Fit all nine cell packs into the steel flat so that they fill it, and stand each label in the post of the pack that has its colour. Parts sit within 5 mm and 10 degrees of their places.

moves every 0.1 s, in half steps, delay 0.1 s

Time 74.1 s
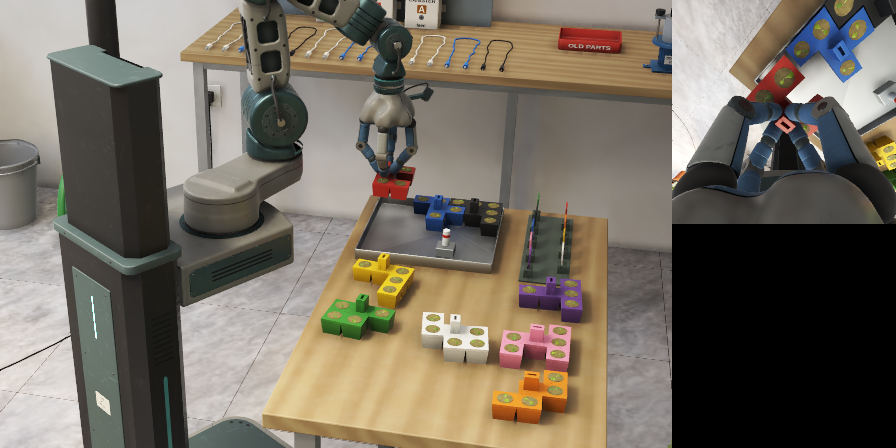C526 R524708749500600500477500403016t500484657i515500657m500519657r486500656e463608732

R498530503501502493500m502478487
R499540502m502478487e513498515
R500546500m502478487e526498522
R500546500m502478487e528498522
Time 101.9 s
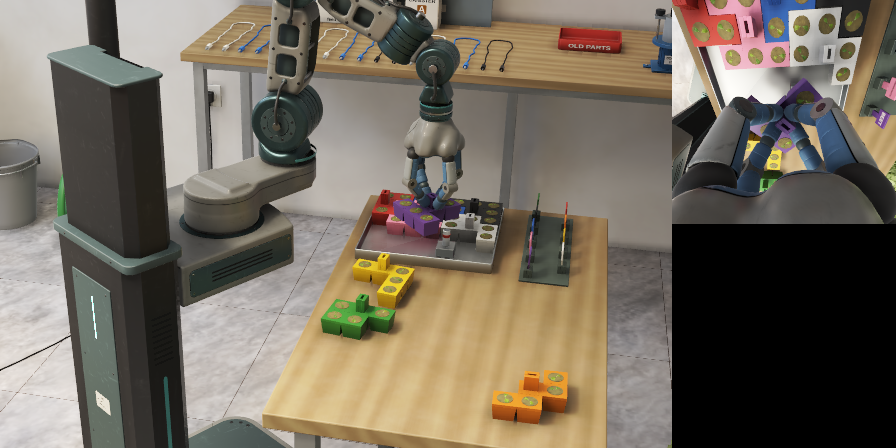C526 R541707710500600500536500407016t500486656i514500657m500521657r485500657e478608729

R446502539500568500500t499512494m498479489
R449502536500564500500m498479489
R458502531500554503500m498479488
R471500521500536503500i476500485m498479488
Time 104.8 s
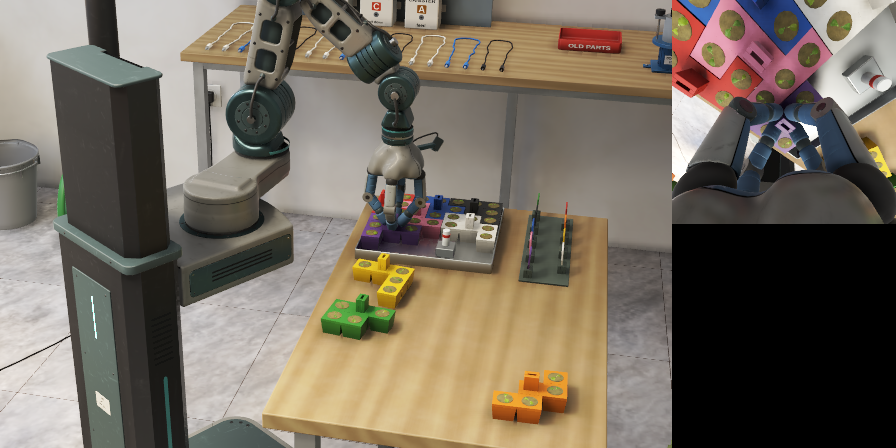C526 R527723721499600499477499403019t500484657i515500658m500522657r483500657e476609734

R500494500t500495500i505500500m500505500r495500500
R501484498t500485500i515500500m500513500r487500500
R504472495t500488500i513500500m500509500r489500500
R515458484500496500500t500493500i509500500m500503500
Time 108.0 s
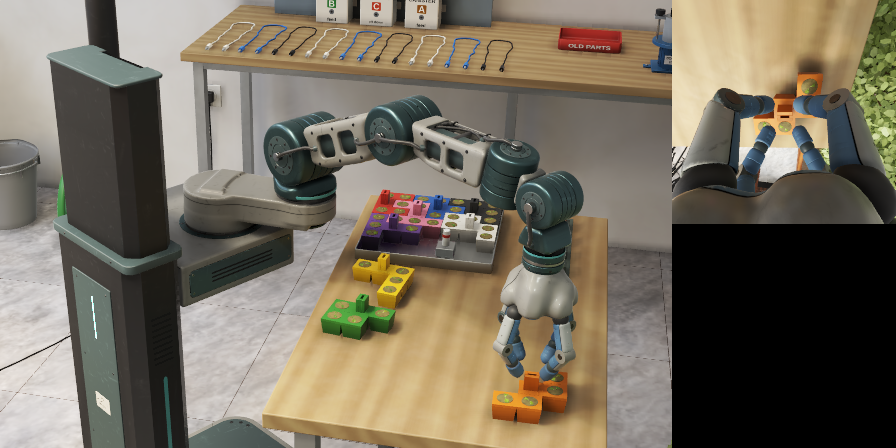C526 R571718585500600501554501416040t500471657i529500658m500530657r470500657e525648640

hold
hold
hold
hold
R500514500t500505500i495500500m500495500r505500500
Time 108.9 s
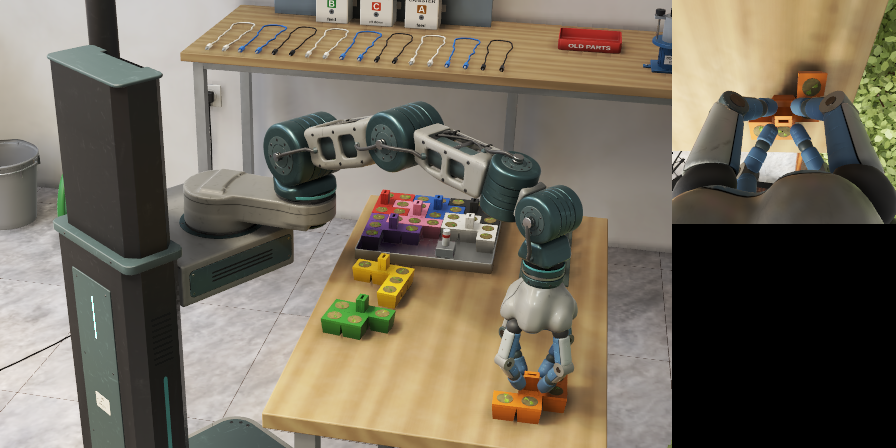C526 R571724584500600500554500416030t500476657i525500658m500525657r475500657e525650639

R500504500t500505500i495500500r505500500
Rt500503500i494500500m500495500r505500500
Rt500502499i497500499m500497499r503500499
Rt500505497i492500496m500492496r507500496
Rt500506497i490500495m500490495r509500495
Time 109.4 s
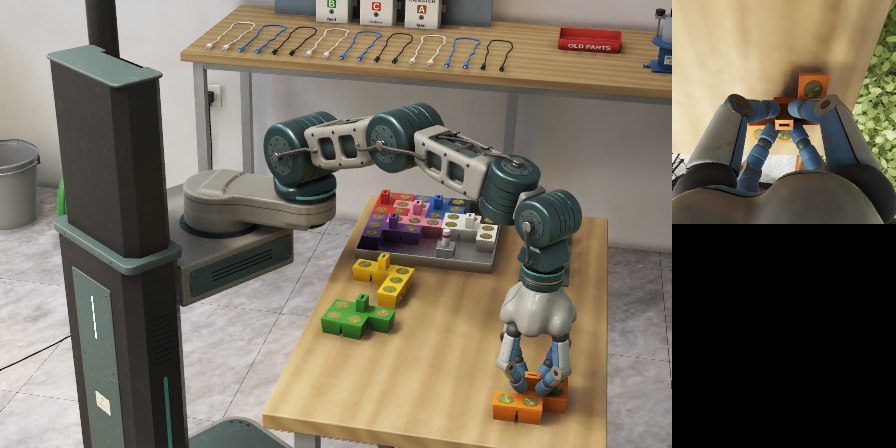C526 R571724584500600500554500416023t500480658i521500658m500522658r479500658e525651639

hold
Rm500491496
hold
R500498500
R500490500
R500476503500498500500
R499456514500494500500
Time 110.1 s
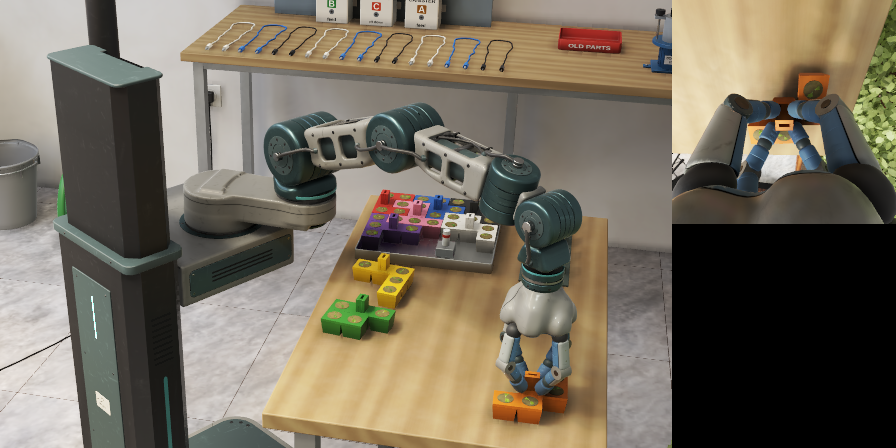C526 R571724584500600500554500416022t500480657i520500658m500521657r479500657e525650639

R497438530500488500500
R494430556500480500500
R494432579500472500500
R493448596500464500500
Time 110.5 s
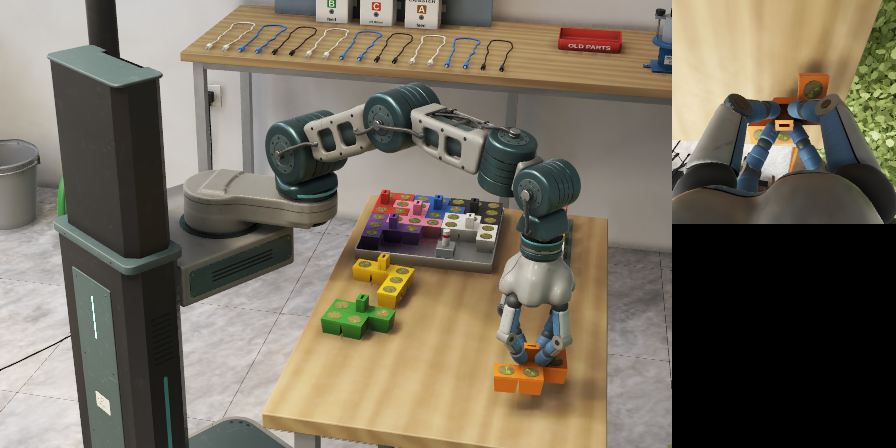C526 R571713590500600500561500421022t500480657i520500658m500521657r479500657e524642645

R491468602502462501500
R489486605502462501500
R489496605500462503500e486460590
R492500605499460502500
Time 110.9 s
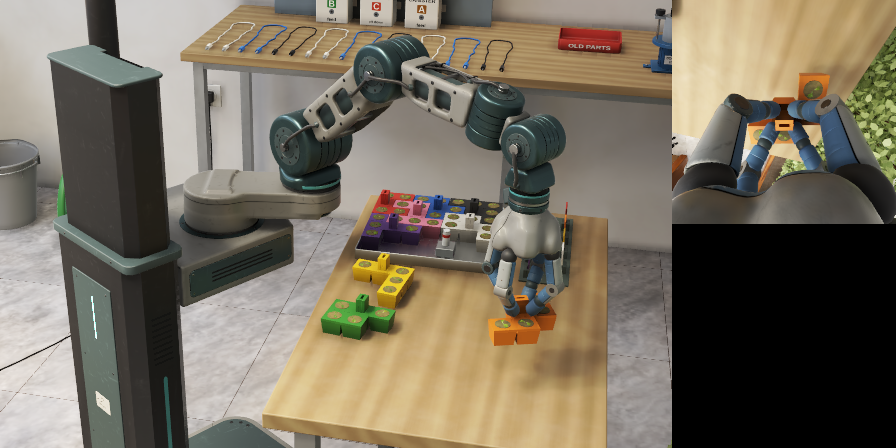C526 R569705613501600500582499443022t500480657i520500658m500521657r479500657e519627668

R492500605500460500500
R490502604502462501500
R490502604502462501500
R493502603500462503500
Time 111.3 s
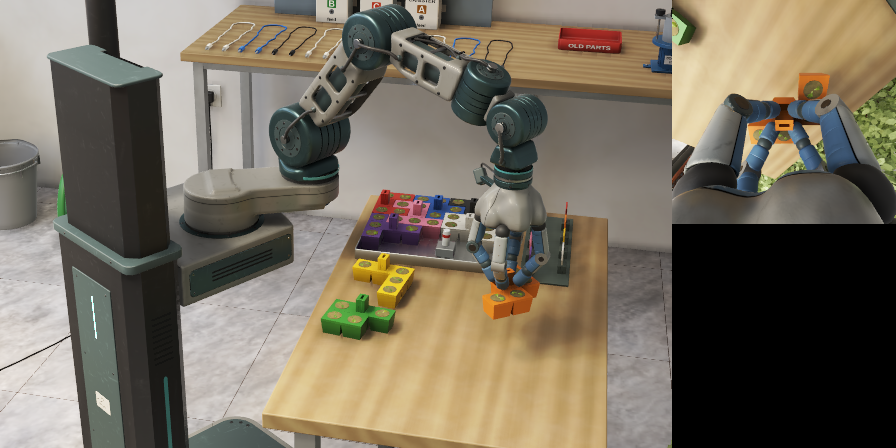C526 R567706633501600500594499465022t500480657i520500658m500521657r479500657e516621681

R491502602500462503500
R490502604500462500500
R490502604500462500500
R490502604502462501500
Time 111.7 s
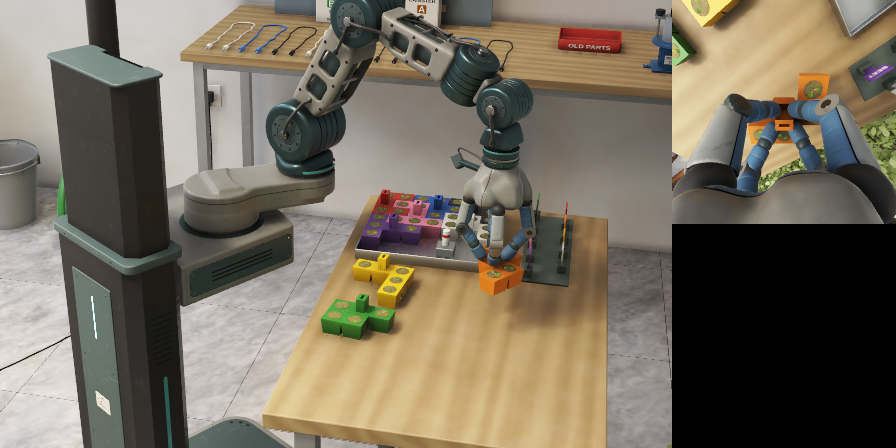C526 R565706654500600500600500492022t500480657i520500658m500521657r479500657e510616696

R493504603502462501500
R492504605502460501500
R492502605500460500500
R490502604500462500500
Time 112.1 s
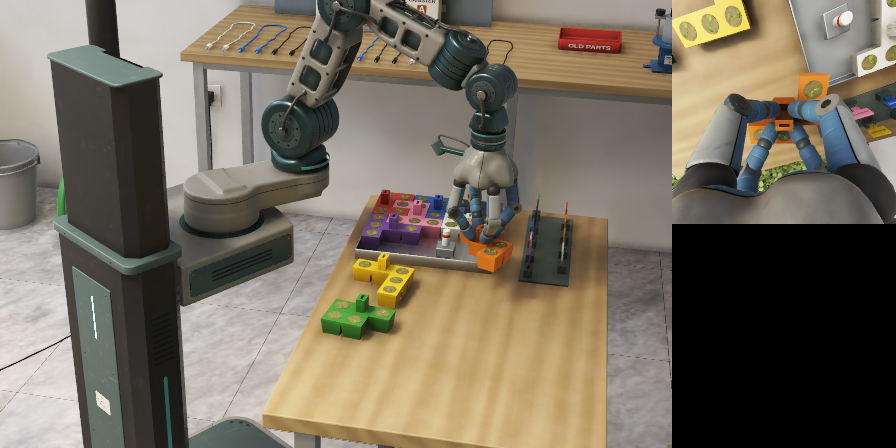C526 R563707676500600500598500521022t500480657i520500658m500521657r479500657e505613708

R491502599500464500500
R492502588502468501500
R494500569502474501500
R497500543502484501500
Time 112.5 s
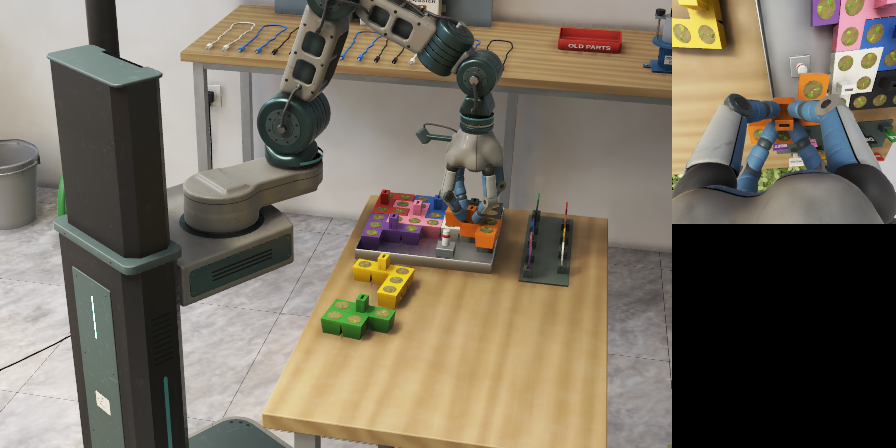C526 R561708699500600500588500548022t500480657i520500658m500521657r479500657e498611719

R497500523500492500500
R499500507500496500500
R502498501
hold
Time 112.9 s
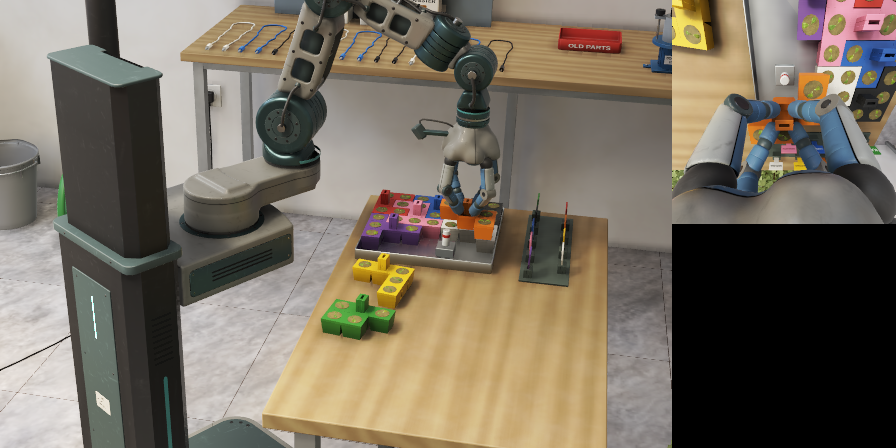C526 R560708703500600500585500553022t500480657i520500658m500521657r479500657e498611721

hold
hold
R498512499503502500500
R497524500
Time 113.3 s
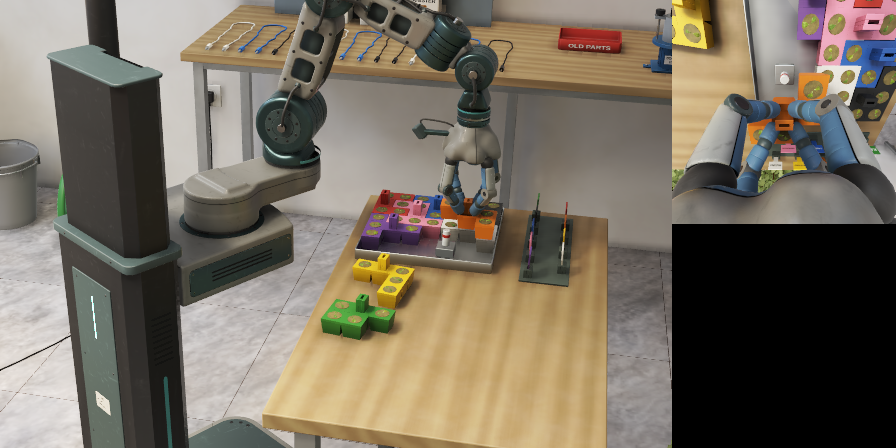C526 R560708703500600500585500553022t500480657i520500658m500521657r479500657e498611721

R498538499501502498500
R499546502
R500548500
R500544500
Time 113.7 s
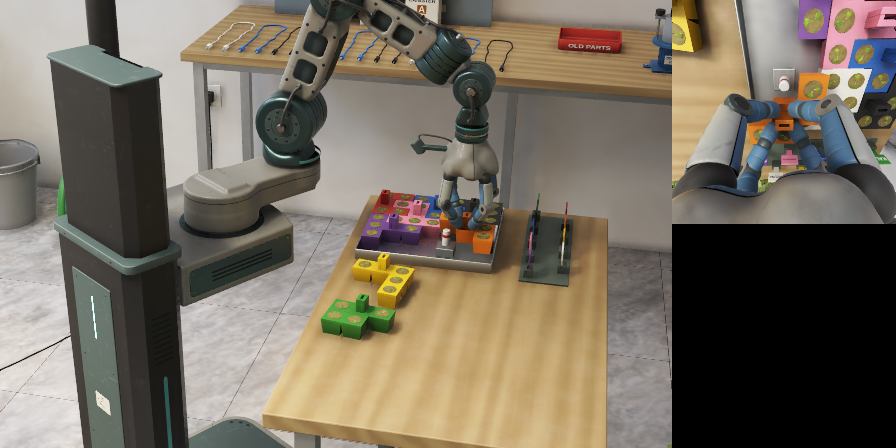C526 R560716703500600501585499552022t500480657i520500658m500521657r479500657e501612719

R500534500
R499524502
R500514500
R500506500
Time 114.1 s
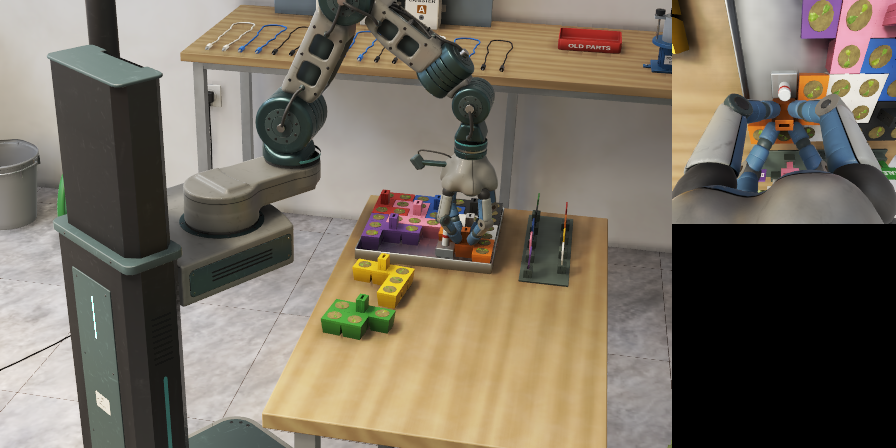C526 R560723703500600501585499552022t500480657i520500658m500521657r479500657e505614718

R500502500
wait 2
R500498500t500502499i495500498m500495498r504500499
Rt500499500i499500500m500501500r499500500
R500496500t500498500i502500500m500502500r498500500
R500492500t500496500i504500500m500504500r496500500
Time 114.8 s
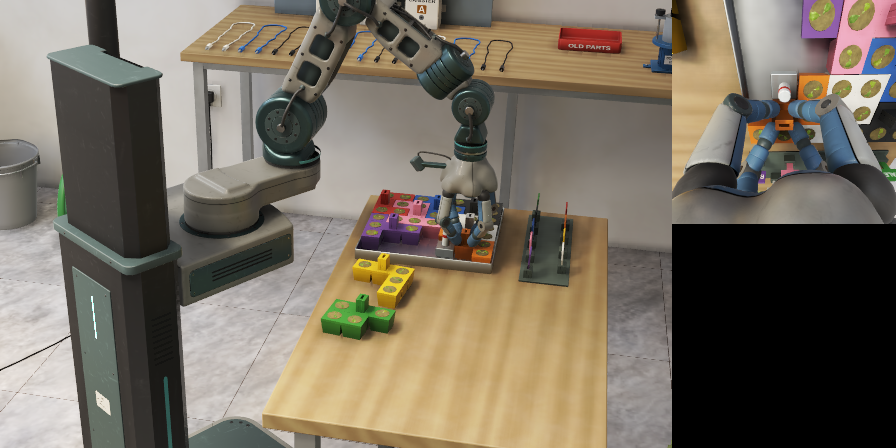C526 R560723703501600501585499552024t500479657i521500658m500522658r478500658e505614718

R500486500t500492500i510500500m500508500r492500500
R500478500i508500499m500506500r494500500
R497466498
R492456494
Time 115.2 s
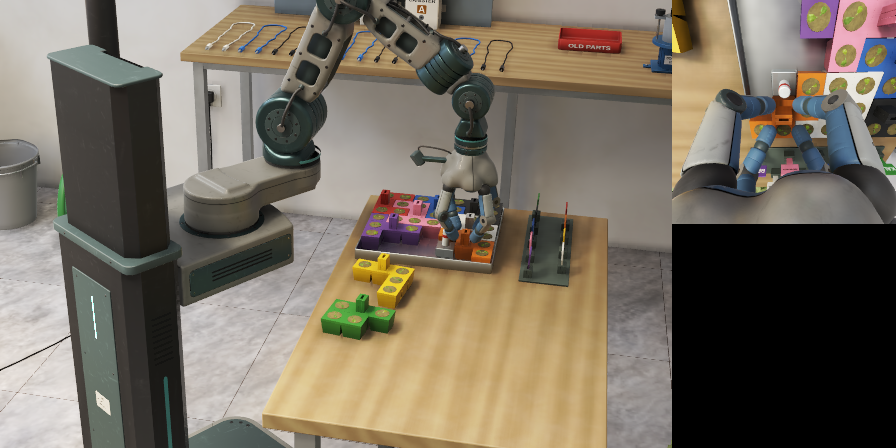C526 R560720703501600501585499552038t500472657i529500658m500529658r471500658e503613719

R477466484500502500500
R461484472499506502500
R441498459500508503500i499500500
R425502449502508501500
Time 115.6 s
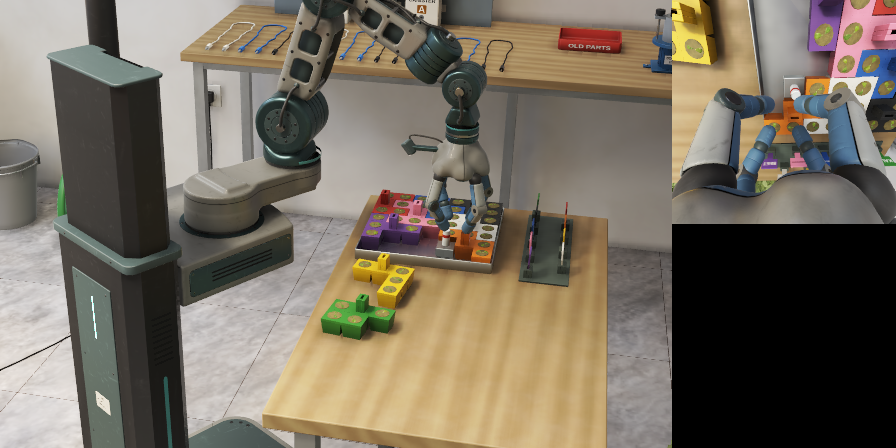C526 R554714699501600501587499550039t500471657i530500657m500529658r471500658e497611719

R415506446500508500500
R414510448499508502500
R413512450499508502500
R416510452499508502500
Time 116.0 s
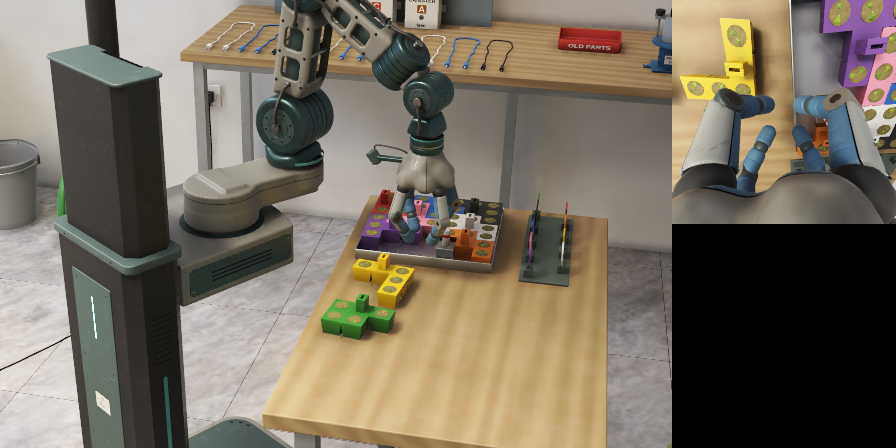C526 R537716688501600501589499545039t500471657i529500657m500529658r471500658e488608719

R425510459499508502500
R441510469e487502513
R462506480499504502500
R478502493
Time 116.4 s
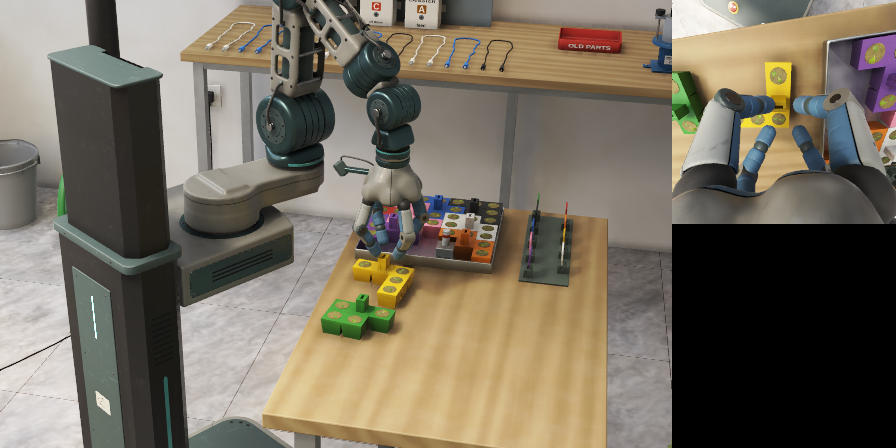C526 R522718680501600501592499540039t500471657i529500657m500529658r471500658e483608721

R494500495
R500502497499500502500
hold
hold
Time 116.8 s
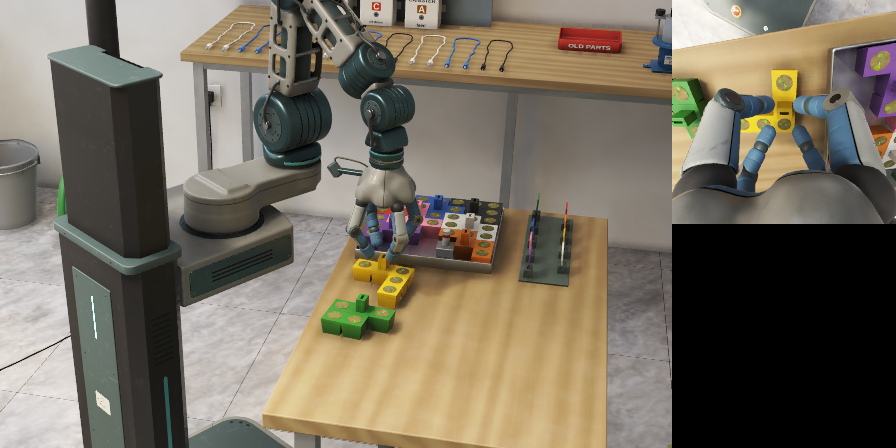C526 R521718679500600500592500540039t500471657i529500657m500529658r471500658e482608721

hold
R500512500t500505500i496500500m500495500r505500500
R500524500
R500526500t500505500i496500500m500495500r505500500
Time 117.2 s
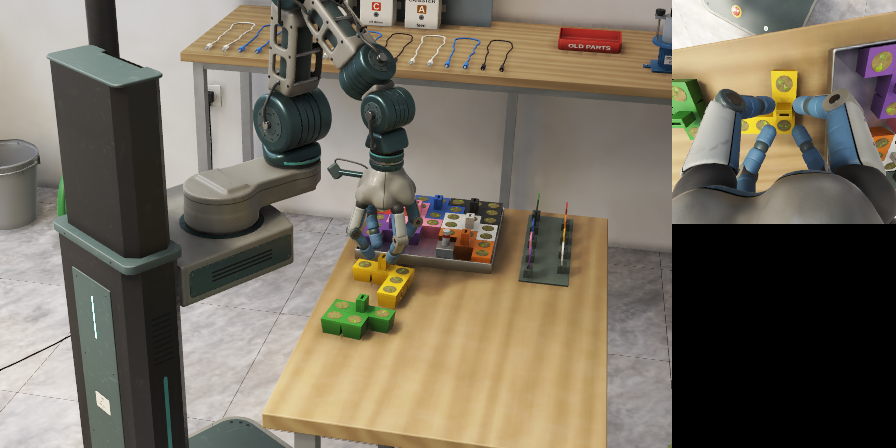C526 R521720679500600500592500540035t500473657i527500657m500527658r473500658e483608721

R499520502t500505500i496500500m500495500r505500500
R499510502t500505500i496500500m500495500r505500500
Rt500505500i496500500m500495500r505500500
Rt500500499i496500500m500497500r502500500
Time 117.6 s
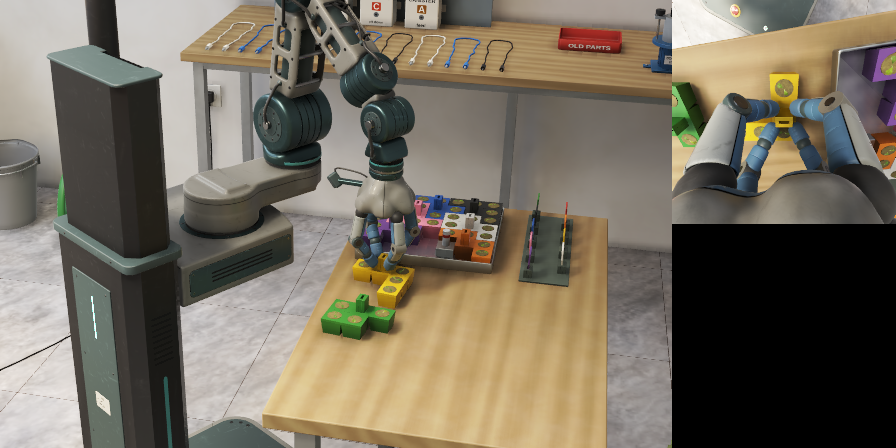C526 R521723679500600500592500540024t500479658i523500657m500522658r478500658e485609718

Rt500500499i496500500m500500499r500500499
Rt500504499i497500499m500495498r505500498
Rt500508498i494500497m500490496r510500496
Rt500506498i495500497m500491497r509500497
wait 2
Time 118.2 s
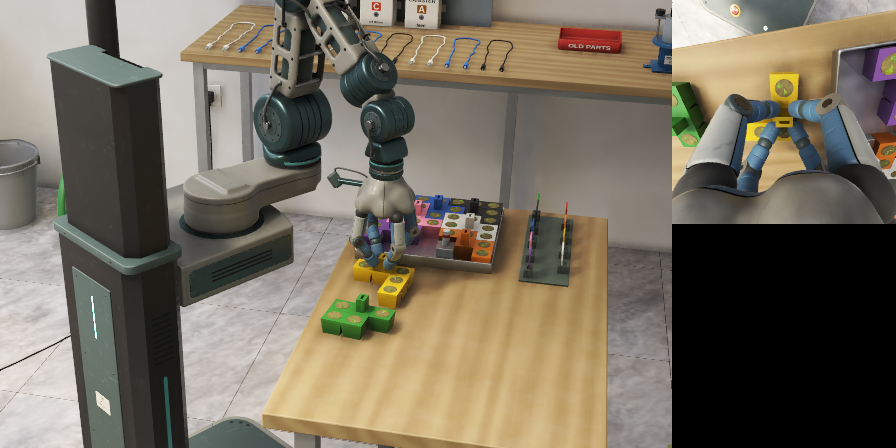C526 R521723679500600500592500540022t500480658i521500657m500521658r480500658e485609718

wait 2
R500498500i494500497m500492496
R500488500500502500500
R502474501500506500500m500491496r508500496
R508452503500516500500t500506498r509500496
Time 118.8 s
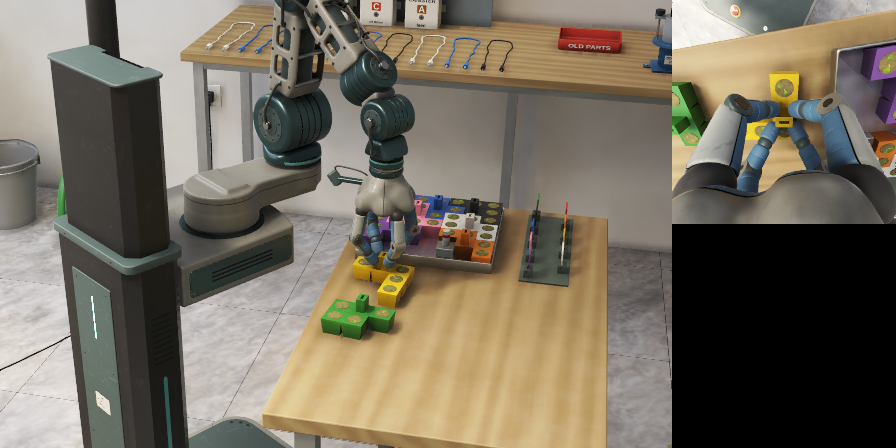C526 R521721679500600500592500539022t500480658i521500657m500521658r479500658e484608719

R511434506500530500500
R515428509500546500500i493500497
R519436512500558500500t500507497m500490495r510500495
R521458512502564501500
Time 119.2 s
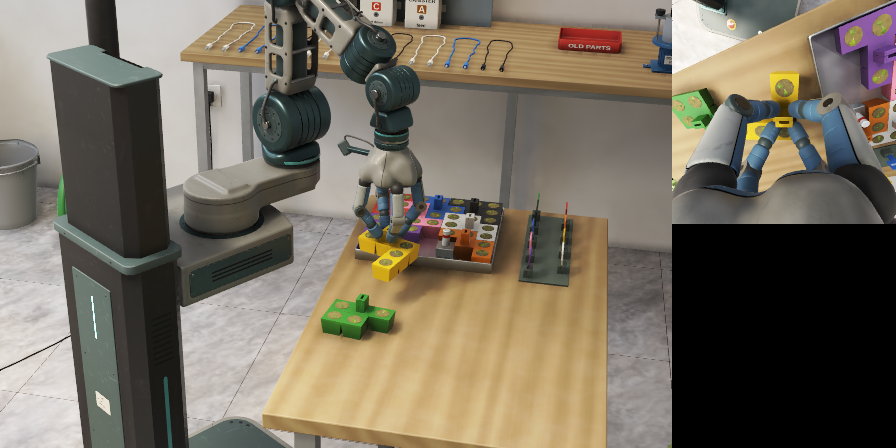C526 R523708681500600500599500514021t500480658i521500657m500521658r480500658e479608725

R523480513502566501500
R523496513500566500500i492500497
R523500513500566500500
R523500513501566498500
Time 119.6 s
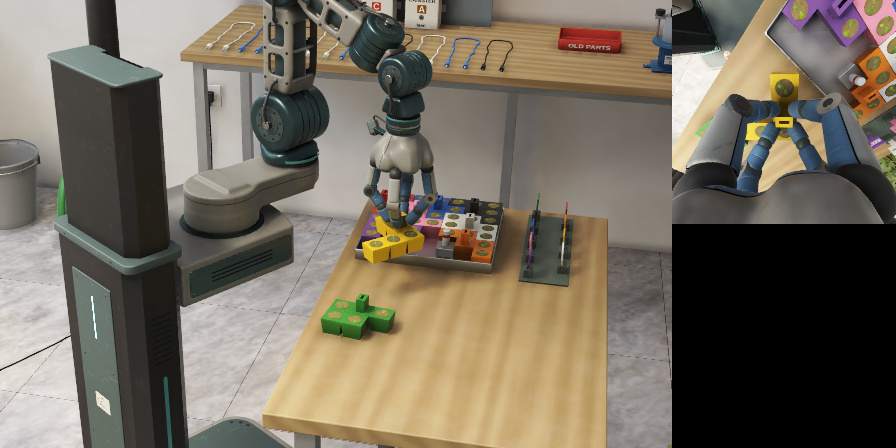C526 R528704684499600500594500467021t500480658i521500657m500521657r480500658e478608726

R523500513501566498500
R522500514500566500500
R520500513500566500500
R521500512500568500500
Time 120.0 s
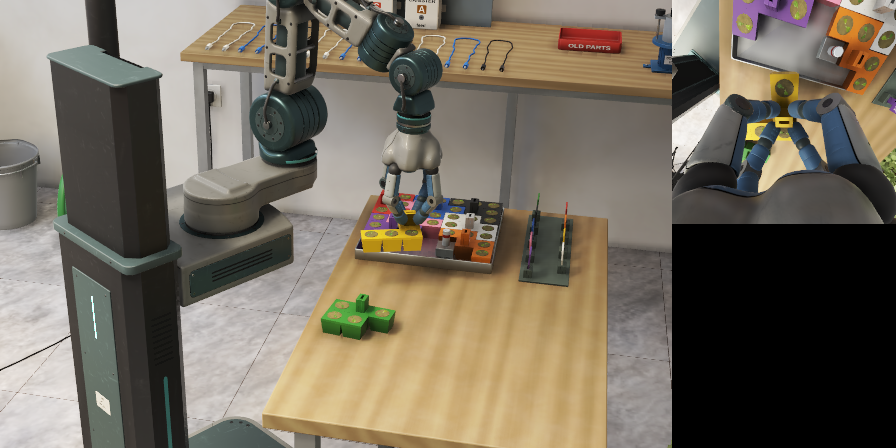C526 R533704687499600500564500423021t500480658i521500657m500521657r480500658e481608725

R523500513501568498500
R523498513500566497500
R521498512498566499500
R520500513500566500500
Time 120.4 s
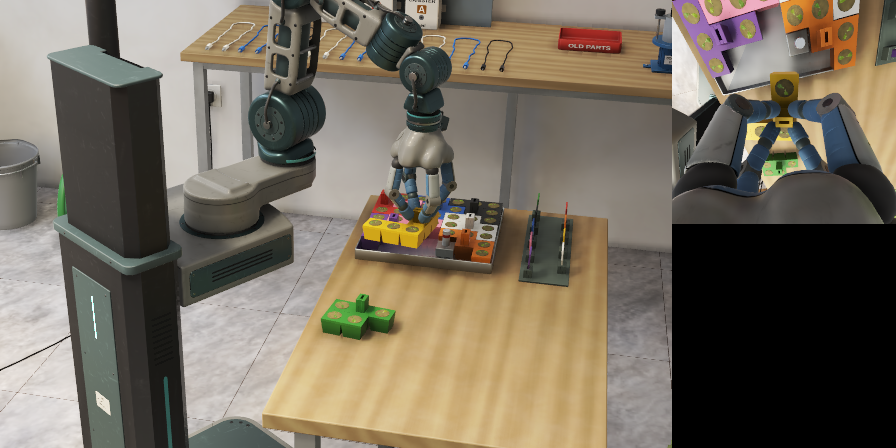C526 R537704689500600500526500404021t500480658i521500657m500521657r480500658e482608725

R523500513500566500500
R523500513501566498500
R522502514501566498500
R522504514500566500500
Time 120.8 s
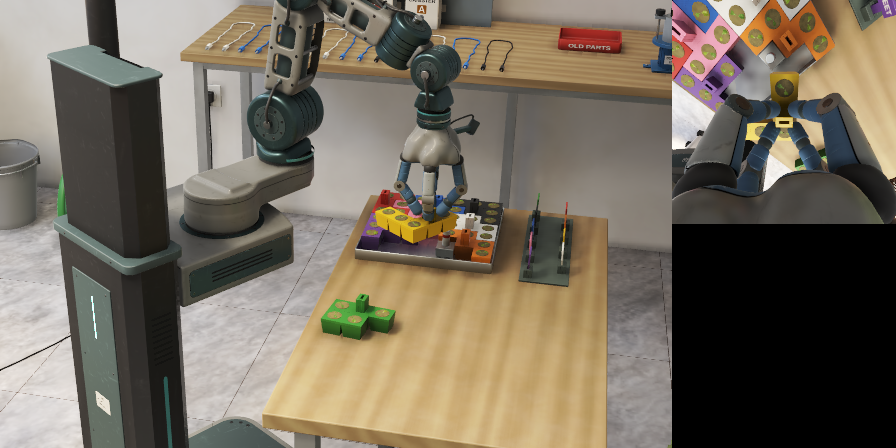C526 R542705692500600500473500404021t500480658i521500657m500521657r480500658e485609724

R523504513500566500500
R521504512500566500500
R521504512501564498500m499490496
R519506512501558498500
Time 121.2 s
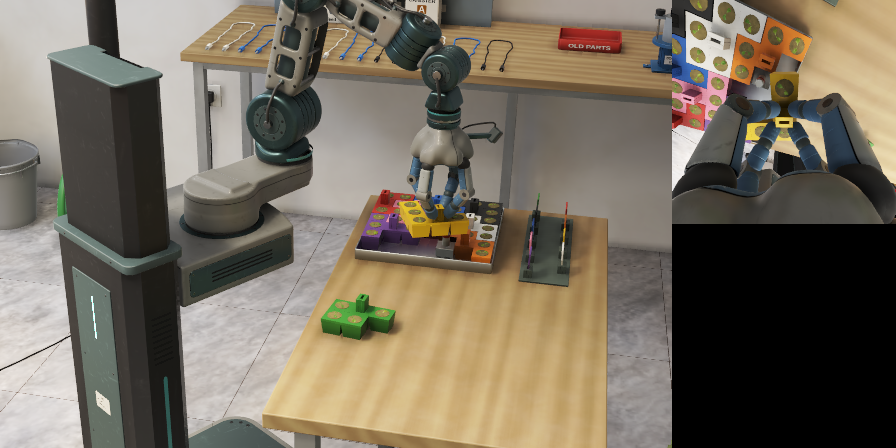C526 R546705695500600500436500423021t500480658i521500657m500521657r480500658e487609724

R515504509500548500500
R509502507500532500500
R505500504500518500500
R502500501
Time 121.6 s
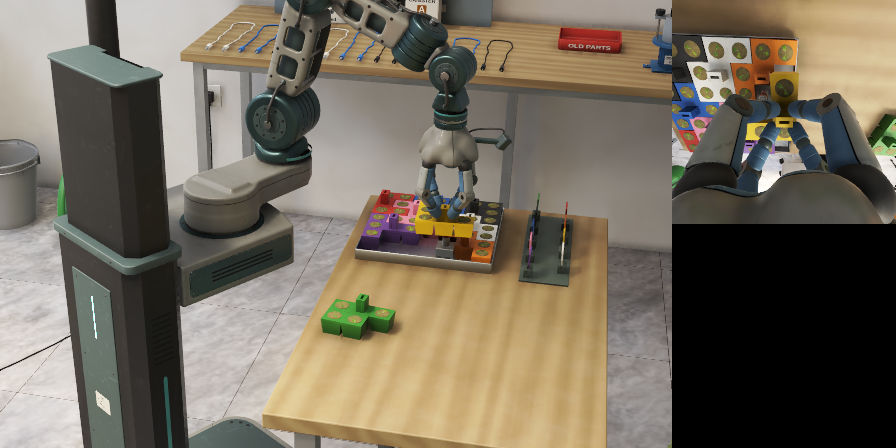C526 R549706697500600500416500446021t500480658i521500657m500521658r480500658e490610723

hold
hold
hold
R500510500502500501500m499490496
R500524500504502501500m499490496
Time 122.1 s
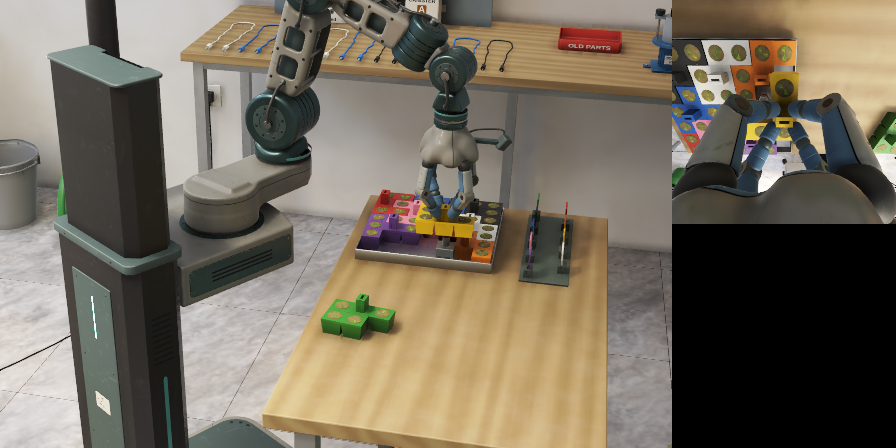C526 R549706697500600500415500447021t500480658i521500657m500521658r480500658e490610723

R501538498504502501500m499490496
R501546498m499490496e521514493
R500548500m499490496
R499542502m499490496
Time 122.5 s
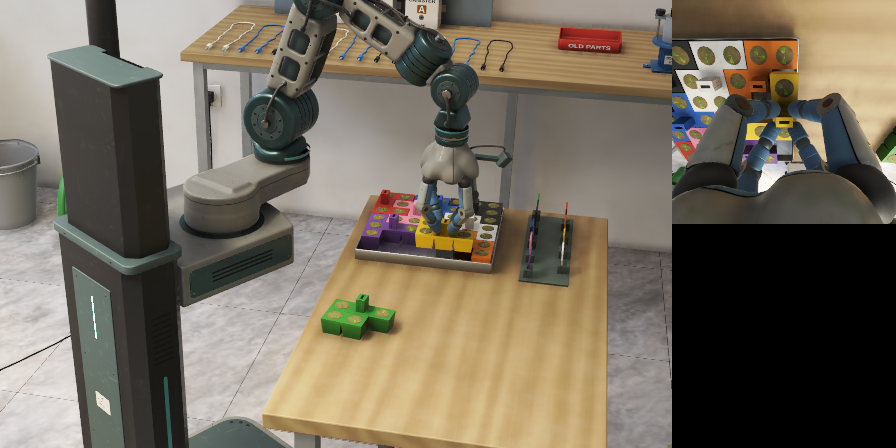C526 R550716697499600503415501448021t500480658i521500657m500521658r480500658e495613721

R500532500m499490496
R500524500m499490496
R499514502m499490496
R500508500m499490496
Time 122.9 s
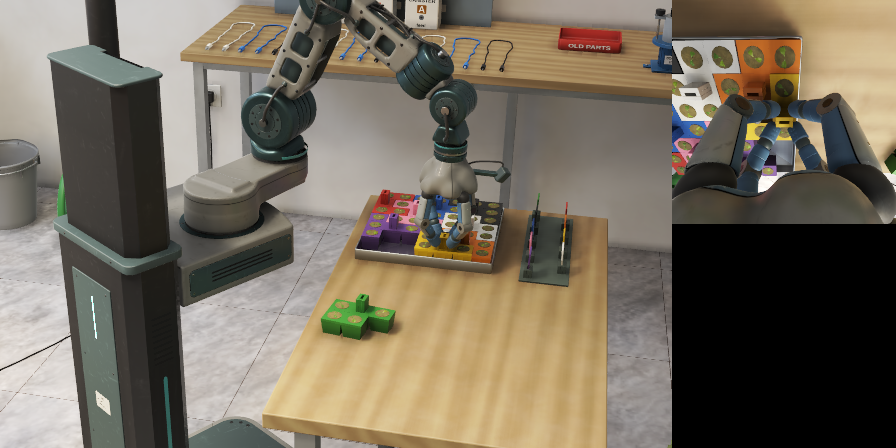C526 R550721697499600502415501448021t500480658i521500657m500521658r480500658e497614720

Rm498490496
R500500500m498490496
Rm498490496
Rm498490496
Rm498490496
Rt500503498i496500498m499495498r505500498
Rt500499500i501500500m500500499r501500500
R500498500t500498500i502500500m500502500r498500500
R500494500t500498500i502500500m500503500r497500500
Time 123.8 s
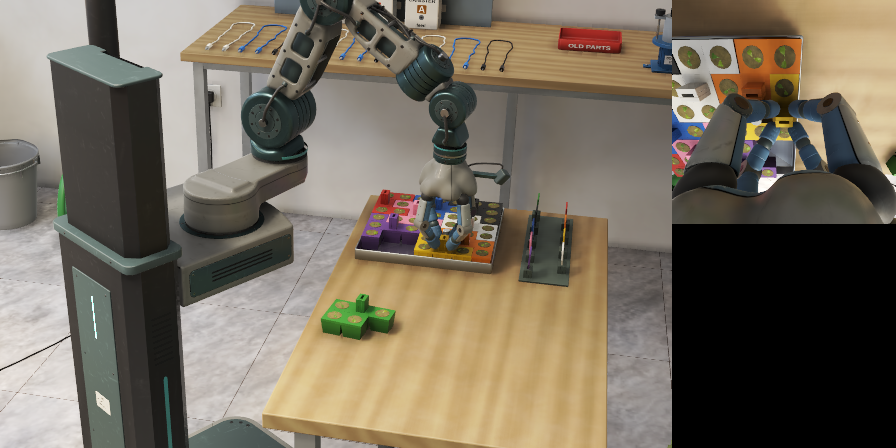C526 R549722697499600502415501448024t500479658i522500657m500522658r479500658e497614720

R500488500
R500480500i501500500m500501500r499500500
R498470493t500499500i499500500
R495462484500496500500i499500500
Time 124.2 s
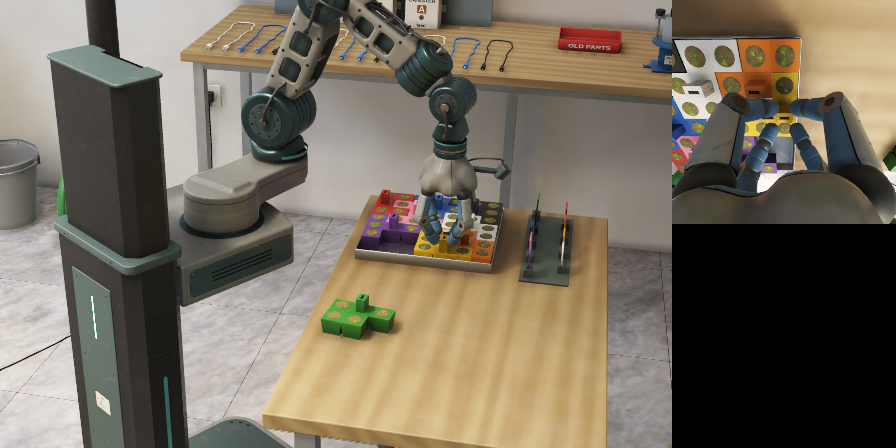C526 R549719697500600502415501448027t500477658i523500657m500524658r477500658e496613721

R488466463500490500500m500499500
R478482437500482500500
R465496415500476500500
R455502404500472500500i501500501
